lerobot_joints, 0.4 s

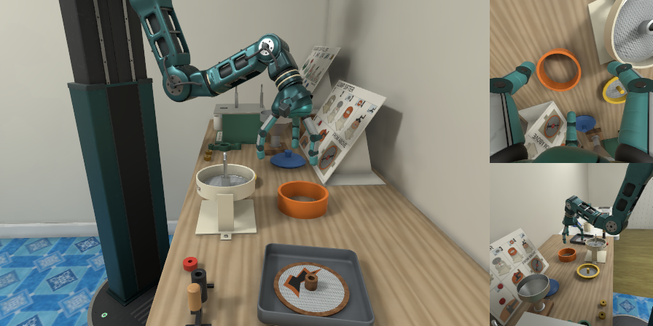R joints -15 13 104 -17 -80 -156, 494 74 158, -1 -1 -100, -98 21 1, 125, tips 0 -71 153, 61 35 153, -61 35 153. Torso joints 755. Base. Camera 845 -573 412, -56 74 -36, 80 60 0
{"j1.pos": -14.7, "j2.pos": 12.5, "j3.pos": 103.9, "j4.pos": -17.2, "j5.pos": -80.5, "j6.pos": -156.2, "grip.pos": 85, "thumb_x.pos": 0.0, "thumb_y.pos": -71.4, "thumb_z.pos": 152.8, "index_x.pos": 61.4, "index_y.pos": 35.4, "index_z.pos": 153.1, "middle_x.pos": -61.4, "middle_y.pos": 35.5, "middle_z.pos": 153.3, "t1.pos": 754.6, "forward.pos": 0.0, "left.pos": 0.0, "turn_left.pos": 0.0}

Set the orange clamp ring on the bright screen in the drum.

{"j1.pos": -17.5, "j2.pos": 15.6, "j3.pos": 88.4, "j4.pos": -17.5, "j5.pos": -67.8, "j6.pos": -152.7, "grip.pos": 100, "thumb_x.pos": 0.0, "thumb_y.pos": -84.4, "thumb_z.pos": 151.8, "index_x.pos": 72.4, "index_y.pos": 41.5, "index_z.pos": 152.2, "middle_x.pos": -72.4, "middle_y.pos": 41.6, "middle_z.pos": 152.4, "t1.pos": 754.6, "forward.pos": 0.1, "left.pos": 0.0, "turn_left.pos": 0.0}
